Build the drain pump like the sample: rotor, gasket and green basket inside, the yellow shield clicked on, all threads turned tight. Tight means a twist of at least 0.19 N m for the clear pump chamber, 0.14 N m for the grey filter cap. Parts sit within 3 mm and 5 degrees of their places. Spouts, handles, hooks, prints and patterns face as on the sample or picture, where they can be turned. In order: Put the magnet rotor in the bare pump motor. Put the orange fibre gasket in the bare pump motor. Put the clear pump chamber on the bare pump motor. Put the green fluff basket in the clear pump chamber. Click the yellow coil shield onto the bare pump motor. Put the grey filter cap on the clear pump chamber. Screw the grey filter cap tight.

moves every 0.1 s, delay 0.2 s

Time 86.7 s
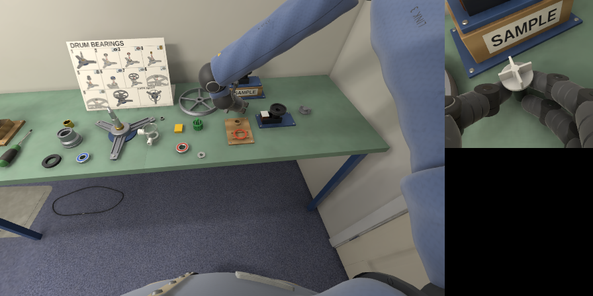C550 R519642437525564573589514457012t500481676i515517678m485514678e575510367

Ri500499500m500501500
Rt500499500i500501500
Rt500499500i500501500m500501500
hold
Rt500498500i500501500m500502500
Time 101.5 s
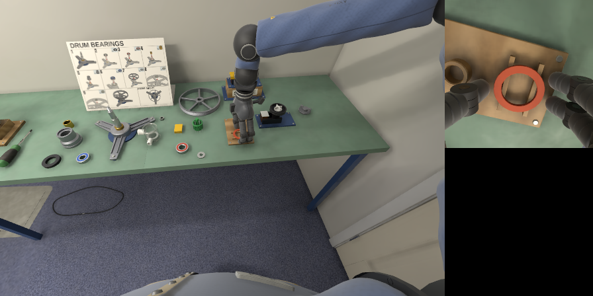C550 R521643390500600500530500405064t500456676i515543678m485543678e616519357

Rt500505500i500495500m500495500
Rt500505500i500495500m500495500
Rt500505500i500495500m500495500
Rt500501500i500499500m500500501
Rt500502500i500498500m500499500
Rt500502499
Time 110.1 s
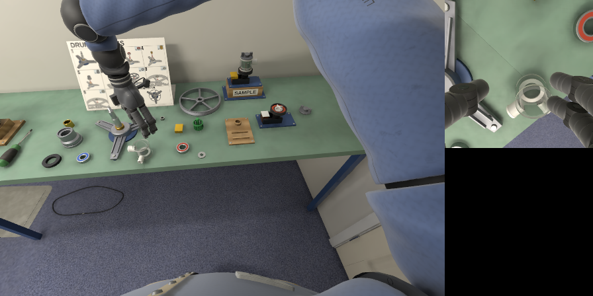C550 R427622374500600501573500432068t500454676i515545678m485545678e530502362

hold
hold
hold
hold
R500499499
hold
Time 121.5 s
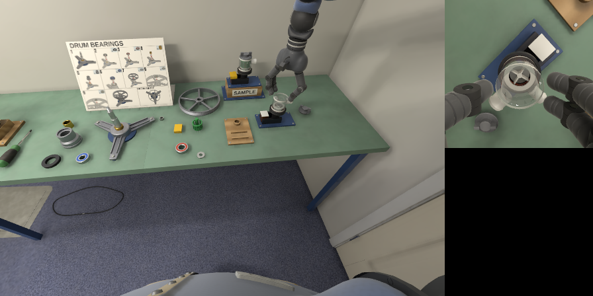C550 R563611415500600500426500567057t500461676i515541678m485539678e636500338

R450496494500489500500t500511500m500488500e471496517
R447499492500488500500t500503499i500495499m500497499e468497518
R447500492500488500500t500516494i500481496m500487496e467499518
R447502492500488500500t500503501i500493500m500496501e466501518
R447503493500488500500t500500502i500490501m500498501e464501518
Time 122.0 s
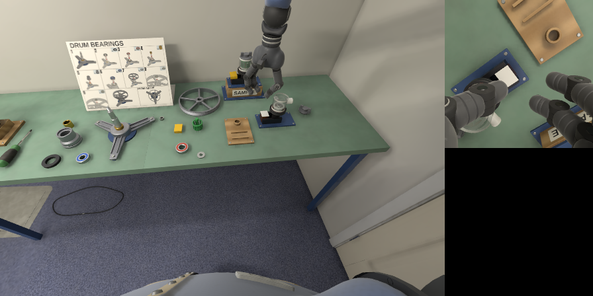C550 R536609412500600500414500551027t500478674i515534677m485522677e619494347

R447504493500488500500t500496503i500491502e463502517
R447505493500488501500t500503499i500497499m500497499e463503516
R448507492500488501500t500520492i500488495m500485495e462505515
R449508492501488501500t500499501i500496500m500501501e461506514
R448510492501488501500t500502499i500494499m500498499e460507514
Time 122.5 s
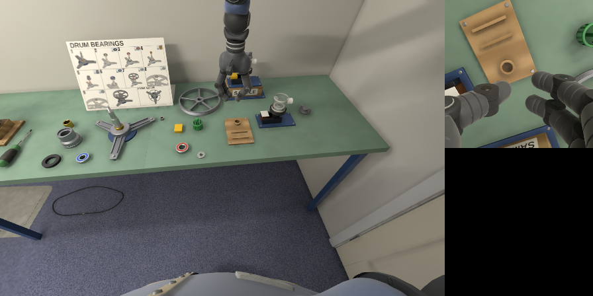C550 R508612408500600499404501530010t500486674i515522676m485515676e597494356

R448511493500488500500t500489504i500501502m500508502e458508513
R451515493500488500500e459510512
R454518493500488501500
R466518495501490501500m500502501
R481517496501493500500
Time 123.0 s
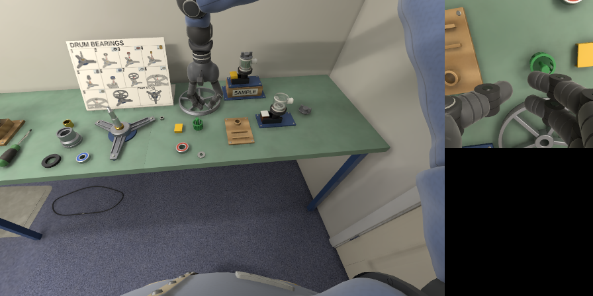C550 R483619406501600499400501509016t500480676i515519677m485518677e579497361

R492510498
hold
R500499499500500501500
hold
R499500499
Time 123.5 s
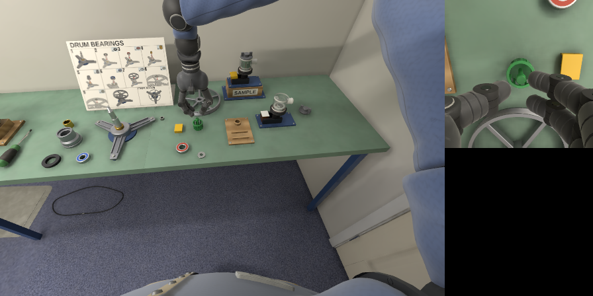C550 R476625405500600500400500501018t500479677i515520678m485520678e570501364

R499506499
R499512500
R499515500
R500515499e497508503
R500511498e498508503
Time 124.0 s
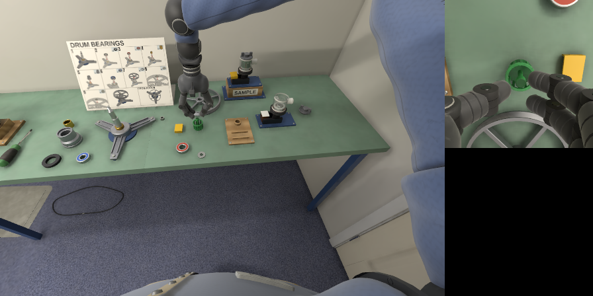C550 R476629405500600500400500501018t500479677i515520678m485520678e570503365

R499507498e498508503
R499504499
R499502499
R499500499
Rt500504500i500497500m500496500
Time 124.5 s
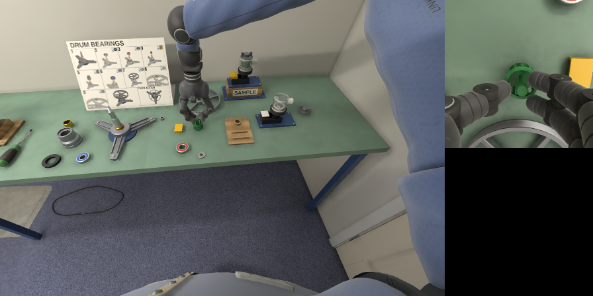C550 R476634405500600500400500501018t500479677i515520678m485520678e570506366

Rt500505500i500496500m500495500
R499499499t500505500i500496500m500495500
Rt500505500i500496500m500495500
Rt500505500i500496500m500495500
Rt500505500i500496500m500495500
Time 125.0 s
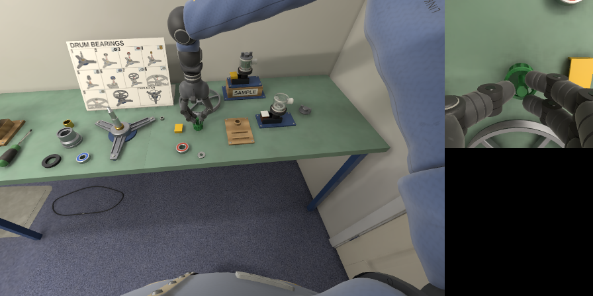C550 R476635405500600500400500501007t500485677i515515678m485514678e570507366

Rt500505500i500496500m500495500
Rt500501500i500499500m500499500
Rt500501499m500499499
hold
hold
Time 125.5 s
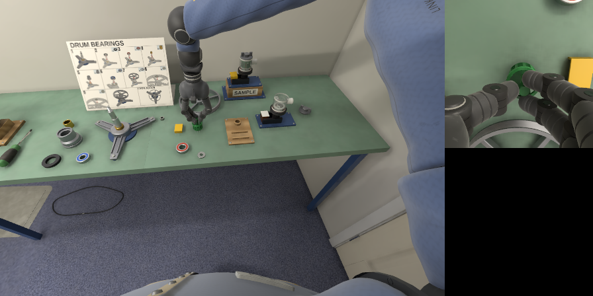C550 R476635405500600500400500501001t500488677i515513678m485511679e570507366

hold
R499494499
R501488499
R512480501500497500500
R525474503500494500500
R538471505500491500500e531478488
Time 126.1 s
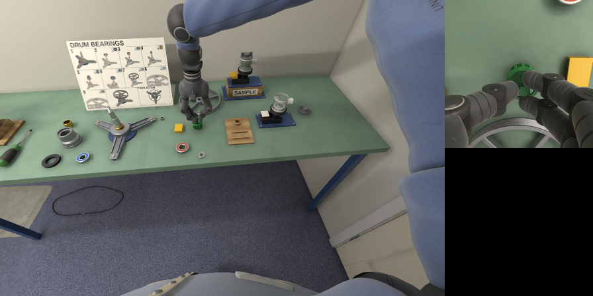C550 R477632405500600500400500500001t500488677i515513678m485511678e572504365

R545472505500488500500e534477485
R547473506500487500500e536480484
R547475506500487499500e535483484
R547475507500487499500e533482483
R549476506500487499500e534484482
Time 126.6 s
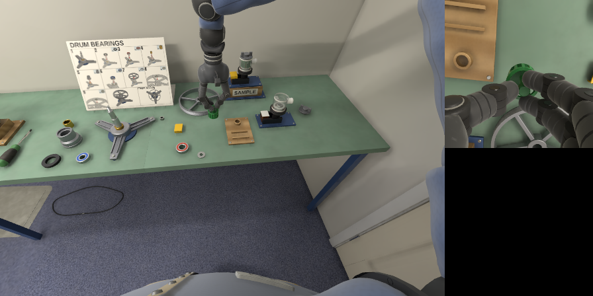C550 R499617408499600500402499480001t500488677i515513678m485511678e592491356

R549478506500487499500e533486482
R550478507500487499500e531487481
R549479506500487500500e529488481
R549480506500487500500e528489480
R550481506500488499500e526490481
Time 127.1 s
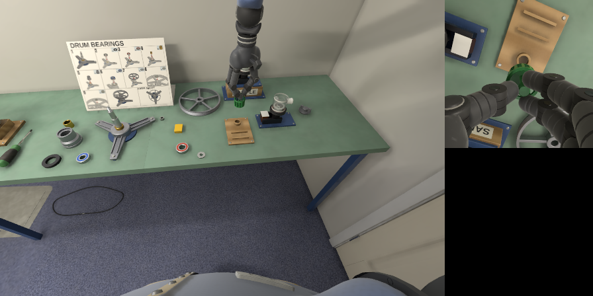C550 R524606411499600500409500458001t500488677i515513678m485511678e607484347

R552483506500487499500e525493482
R552486507500487499500e524494482
R549491507500488499500e525504487
R538500505500490499500e524515495
R523508502500493499500e516516500
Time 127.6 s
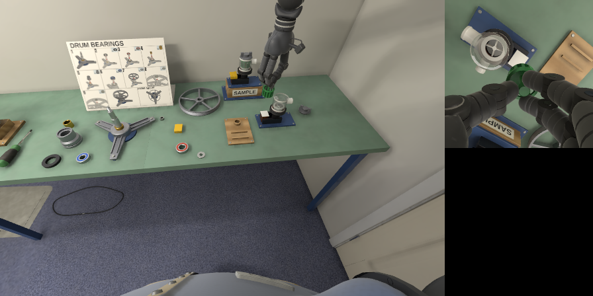C550 R555597416499600500424499435001t500488677i515513678m485511678e626479334

R510507501500496499500
hold
hold
hold
R500501498
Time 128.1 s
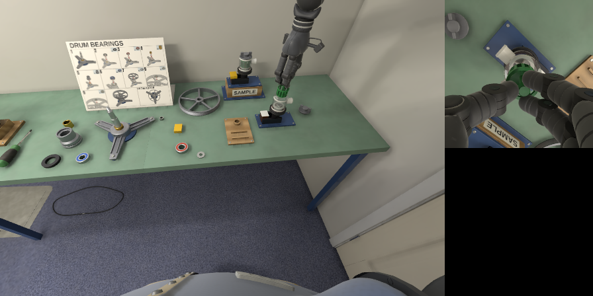C550 R564599417500600499430499429001t500488677i515513678m485511678e630483333

R500505497
R499509497501500500500
R499512499
R499514499
R498514499
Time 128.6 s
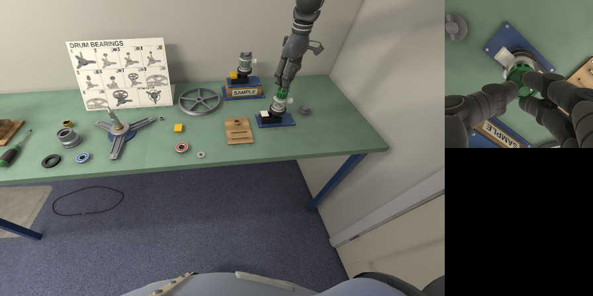C550 R565602416500600500430500429001t500488677i515513678m485511678e631485334

R498513498
R499512498
R499509499
R499505499
R499502499
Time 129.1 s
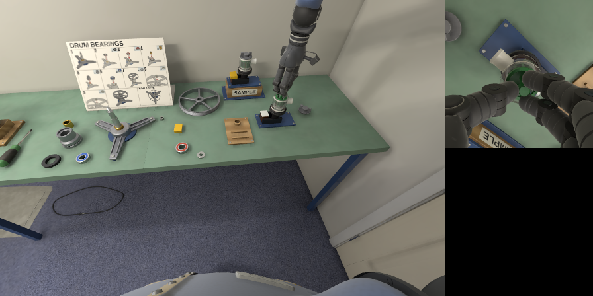C550 R565610416500600500430500429001t500488677i515513678m485511678e632489336

hold
hold
hold
Rm500499500
Rt500499500i500499500m500499500
Rt500498500i500502500m500502500
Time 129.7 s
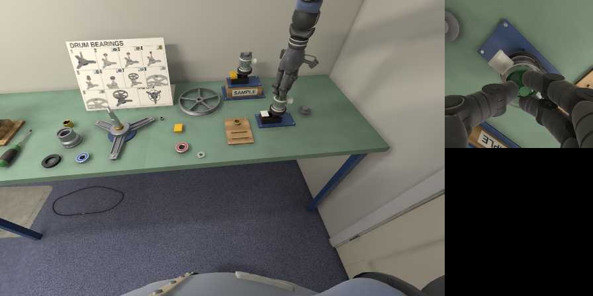C550 R565612416500600500430500429001t500488677i515513678m485511678e632490336

Rt500497500i500503500m500503500
Rt500496500i500505500m500505500
Rt500492500i500508500m500508500
Rt500491500i500508500m500509500
Rt500490500i500508500
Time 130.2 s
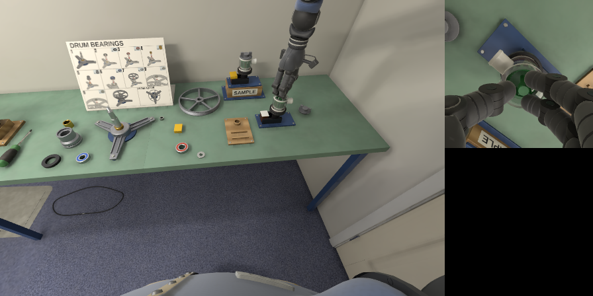C550 R565612416500600500430500429010t500484676i515517678m485516678e632490336

Rt500491500
R499499499t500495500i500501500
R499495499t500500501
R499489499t500502500e497495499
R491486498500499500500t500492500i500510500m500511500
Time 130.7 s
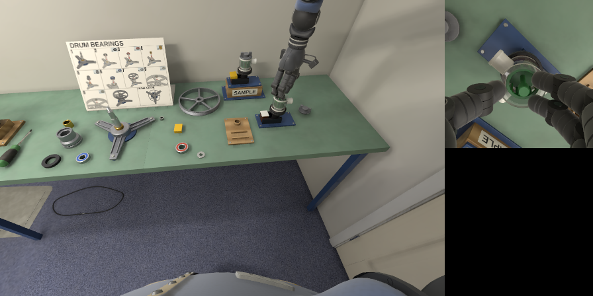C550 R565611416500600500430500429027t500473676i515524678m485522678e632490336

R478488496500497500500t500487500i500513500m500514500
R465495494500494499500t500489500m500512500
R455501493500491499500e473498516
R448505492500490500500e469499518
R447506492500489501500e469501518
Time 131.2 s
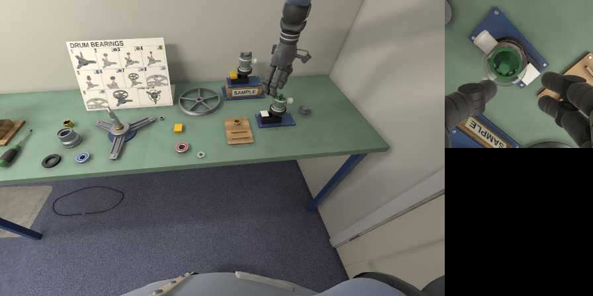C550 R551608415501600500436501423051t500462677i515536678m485536678e623486340

R448507491500489501500
R448508491500489500500
R448509492500489500500
R447509492500489501500e463505517
R448510492500490501500e462505515
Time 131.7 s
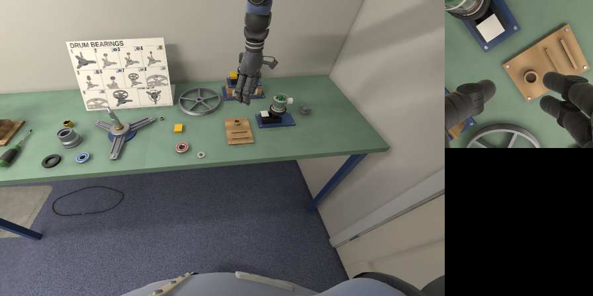C550 R523613411501600500454500411052t500462677i515536678m485536678e604487349

R448510491501490500500e461507515
R448511492501489500500e461509515
R449511492500489501500e460509514
R449512492500490501500e460510512
R448513492500490501500e458511511
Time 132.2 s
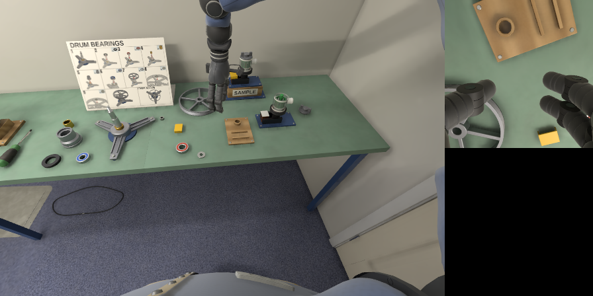C550 R495619407501600500473500404052t500462677i515536678m485536678e582489357

R449513492500489501500
R449514492501489500500
R450516492501489500500
R452517493501490501500
R459517493500491501500e463514504
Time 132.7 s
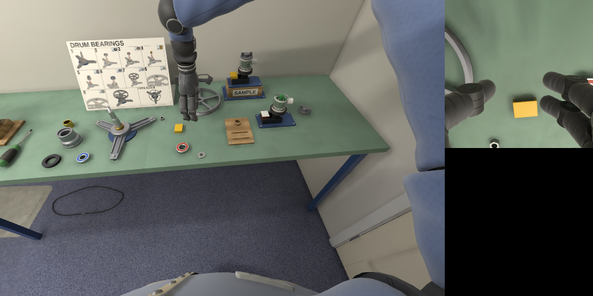C550 R467628403501600500493500400052t500462677i515536678m485536678e558494362

R471516494500493501500
R483511497501495500500
hold
R499500499
hold
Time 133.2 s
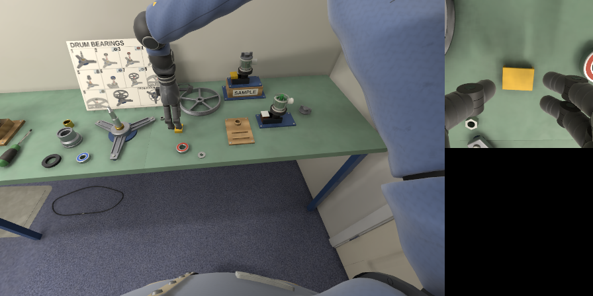C550 R454635401501600500504500400052t500462677i515536678m485536678e545499363

hold
hold
R499506499
R499513500500499500500
R499517500
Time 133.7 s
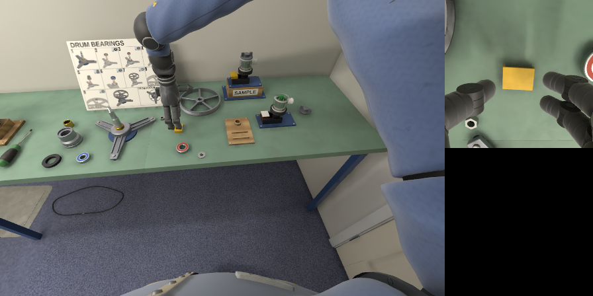C550 R454636402500600500504500400052t500462677i515536678m485536678e545500363

R499515499
R499511498
R500508499
R500504499t500504499i500497499m500497499
R499502499t500502500i500498500m500498500
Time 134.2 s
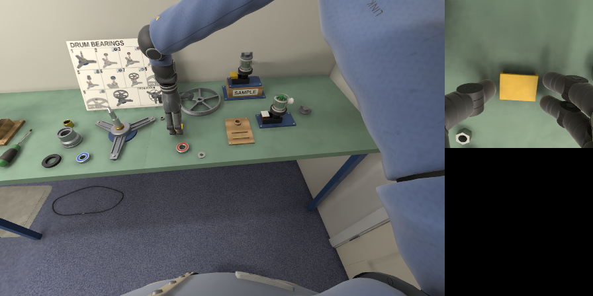C550 R454644402500600500505500400052t500462677i515536678m485536678e544505365

Rt500505499i500497499m500496499
Rt500499500i500501500m500501500
Rt500503500i500497500m500497500
Rt500503501i500497501m500496501
hold
Rt500499500i500496500m500501500
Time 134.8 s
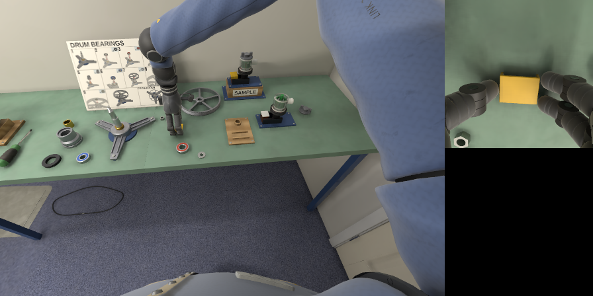C550 R454645402500600500505500400044t500467676i515533678m485532678e544506365

Rt500504499i500497499m500497499
Rt500510497i500494498m500493498
Rt500515496i500491498m500489498
Ri500491498
Rt500514496i500490497m500489497
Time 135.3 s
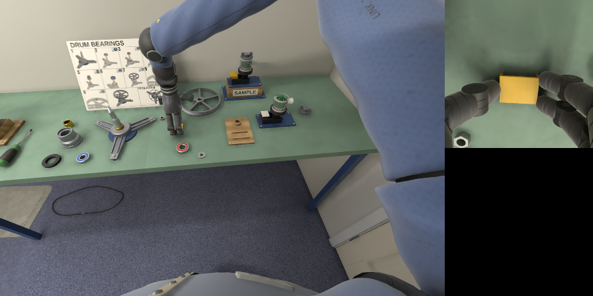C550 R454645402500600500505500400040t500468676i515531678m485531678e544506365

hold
Ri500490498
hold
R500494499
R501488499
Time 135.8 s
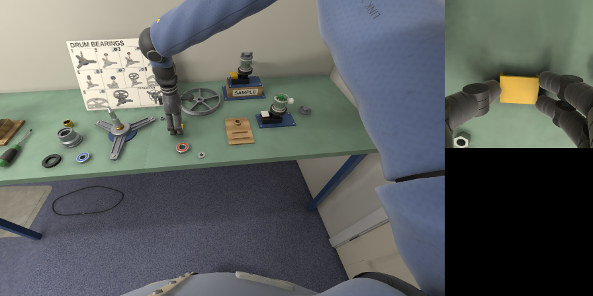C550 R454645402500600500505500400040t500469676i515531678m485531678e544506365

R509481501
R520476502e519484496
R533476504e529482495
R542479505e537484495
R547484506499499500500e540487495
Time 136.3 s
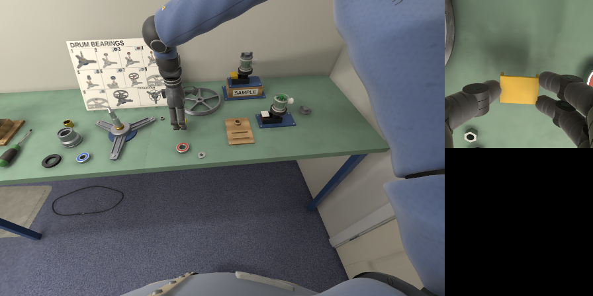C550 R463635403500600501505501400040t500469676i515531678m485531678e553498363

R548487507e539489495
R547490506e538491494
R547490506500499500500
R548491506
R548493506500499499500
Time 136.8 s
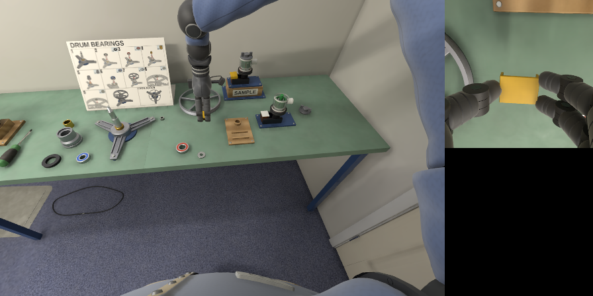C550 R489628407499600500507500400040t500469676i515531678m485531678e576491359

R548494506e533494491
R548495506e539504493
R548496506e544513494
R550498506500499499500
R549499506e540513492
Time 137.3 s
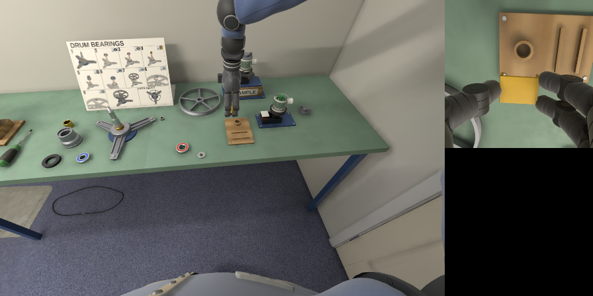C550 R516626410499600500508500400040t500469676i515531678m485531678e598491354

R547499506e542518492
R548503506
R545504505500499500500e534516491
R534506503e531522494
R523507502e519519498
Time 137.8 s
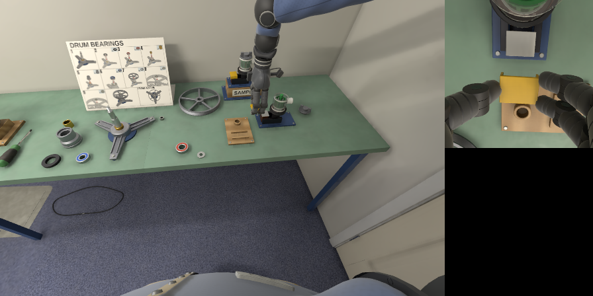C550 R540627413500600500509500400040t500469676i515531678m485531678e615496349

R511504501
hold
hold
R500501501496499498500
R502505504492499498500
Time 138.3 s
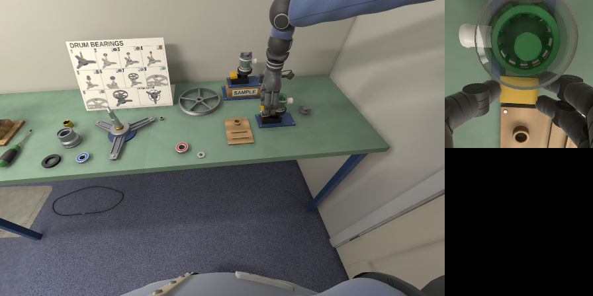C550 R549629414499600500509500400040t500469676i515531678m485531678e625502347

R501507505490500498500
R500506502491500499500
R499502498495500499500
R500500496
R500501495504500500500
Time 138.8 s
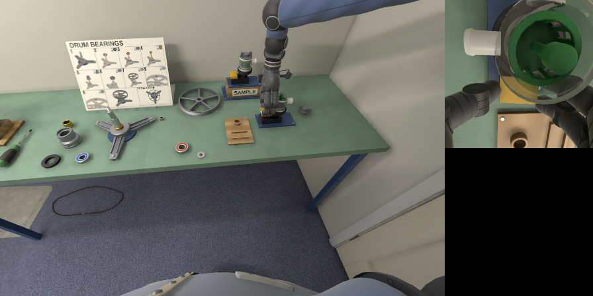C550 R550633415501599486510486402040t500469676i515531678m485531678e617504352

R499503496508500501500
R499503497510500501500
R499503497509500501500
R498501498506500501500
hold
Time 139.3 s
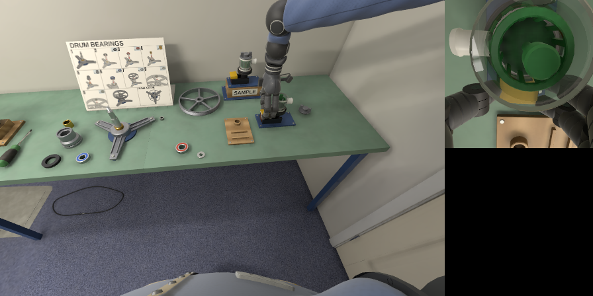C550 R550635414501600498510498401040t500469676i515531678m485531678e624505349

hold
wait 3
R500499499t500524491i500481494m500481494
R500500499t500539482i500469488m500469489
R499502499t500543478i500465486m500465486
R499505499t500543478i500465486m500464486
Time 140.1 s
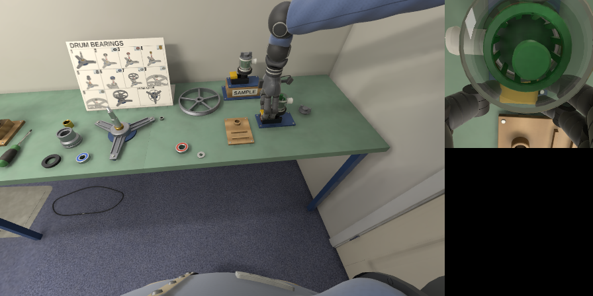C550 R550635414500600500510500401039t500469676i515531678m485531678e625505348

R499507499
R500510499i500464486
R500513499
R500515498
hold
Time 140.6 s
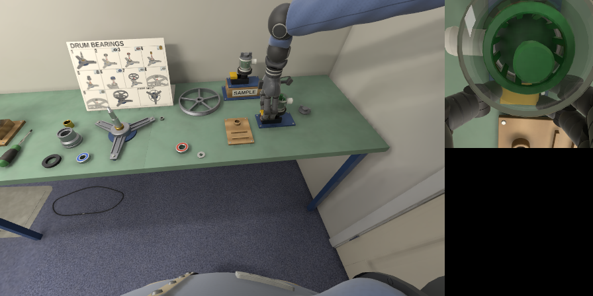C550 R550636415500600500510500401038t500471675i515531677m485531678e625506349

hold
R500511499i500465487
R500507498
R500503498
R500500498e502500499
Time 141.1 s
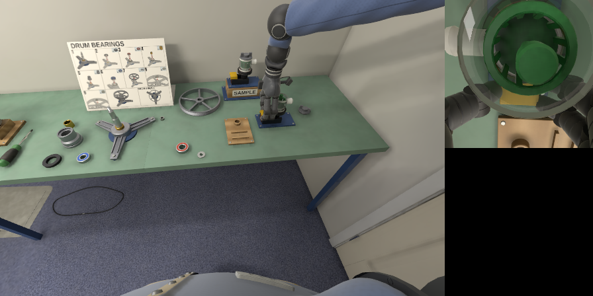C550 R550636416500600499510499401038t500471675i515531677m485531677e624507350

Re501499499
hold
hold
hold
R500500499t500538482i500469489m500468488
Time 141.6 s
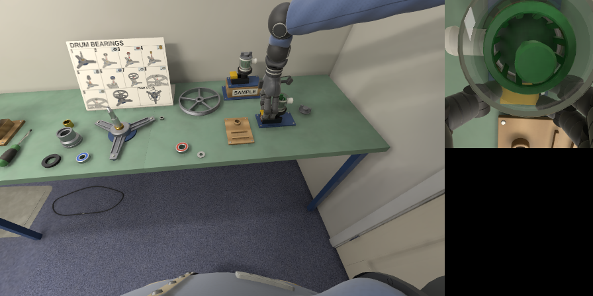C550 R550635415500600499510499401038t500470675i515531677m485531677e624505349

R500498499t500534486i500473491m500472491
R500496499t500528489i500477493m500476492
R500495499t500523492i500481495m500480494
R500492499t500518495i500486497m500485496
R499490499t500512497i500490498m500490498
R499491499t500507499i500495499m500494499
Rt500501500i500497499m500497499
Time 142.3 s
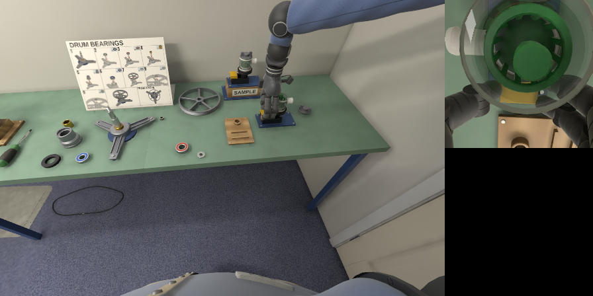C550 R550634414500600500510500401036t500472675i515530678m485530678e625504348

Rt500491502i500504501m500504501
Rt500493502m500505501
Rt500495502i500504502m500505502
Rt500498501
Ri500502501m500503501
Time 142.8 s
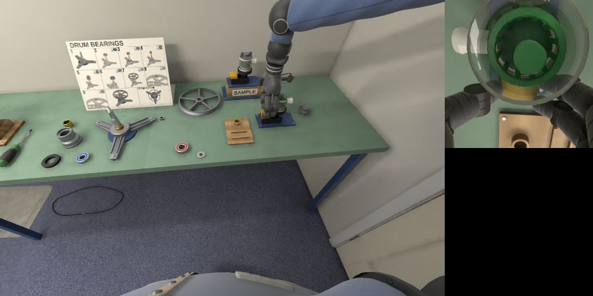C550 R550633414500600500510500401037t500469676i515529678m485529678e625504348

R499497499m500501500
R499494499i500499500m500499500
R498488499t500495500i500505500m500504500
R496476499500501500500t500486500i500513500m500513500
R495464500500502500500
R500455502500502500500i500508499e499479491
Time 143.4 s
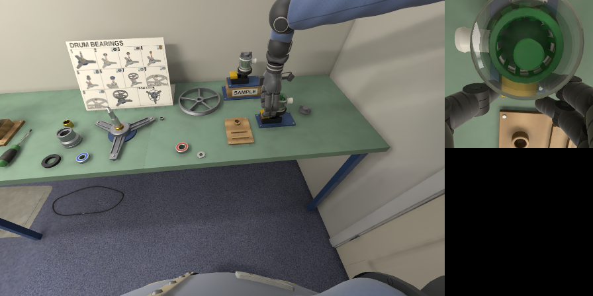C550 R549629414500600500510500401045t500466677i515533679m485533679e625501346

R508452505500502500500e501477488
R521456508500503500500
R532466511500503500500
R541480513499503500500
R546491515500503499500e514500491
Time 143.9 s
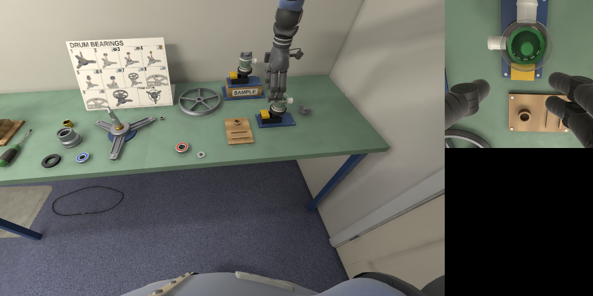C550 R555607417500600501505501400066t500455677i515543678m485543678e629490339

R547501515500503499500e514505493
R545507514500503499500e514510495
R545515512500504499500e514515498
R543521512501503499500e514517499
R540528511501503499500e512520502
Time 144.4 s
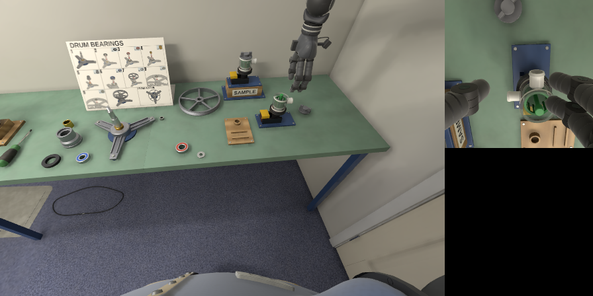C550 R580606426499600500499500400066t500455677i515543678m485543678e637493334

R534532509500503499500e510522503
R527537507501503499500e508525506
R520538505501503499500e511533506
R511532501e511535506
R504523500501502500500e506525505
